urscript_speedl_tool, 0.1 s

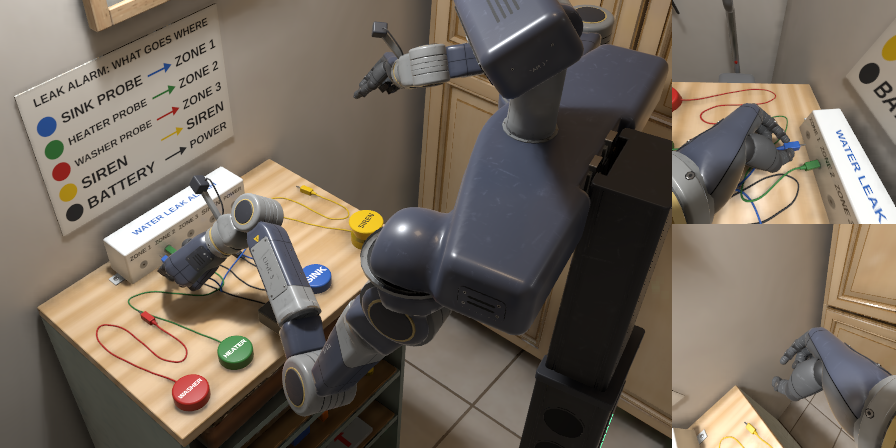R 36 847 1351, -66 72 20, 29 0 96, 12, tips 15 27 124, 15 66 125, 6 44 74, -10 40 66, -22 39 60. L -326 1010 1019, -46 67 58, 64 -21 74, 2, tips 15 -35 124, 16 -58 125, 6 -45 63, -10 -43 56, -22 -42 51. Base. Camera 1072, -1 67 74, 100 2 0

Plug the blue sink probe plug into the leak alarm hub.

speedl(in_tool([0.000, 0.000, 0.000, 0.00, 0.00, 0.00]), a=5) # right
rq_move(222) # right
set_thumb([0.000, 0.000, 0.000]) # right
set_index([0.000, 0.000, 0.000]) # right
set_middle([0.000, 0.000, 0.000]) # right
set_ring([0.000, 0.000, 0.000]) # right
set_little([0.000, 0.000, 0.000]) # right
speedl(in_tool([0.003, -0.072, 0.057, 0.02, 0.00, -0.12]), a=5) # left
rq_move(255) # left
set_thumb([0.000, 0.000, 0.000]) # left
set_index([0.000, 0.000, 0.000]) # left
set_middle([0.000, 0.000, 0.000]) # left
set_ring([0.000, 0.000, 0.000]) # left
set_little([0.000, 0.000, 0.000]) # left
set_base([0.000, 0.000, 0.00])
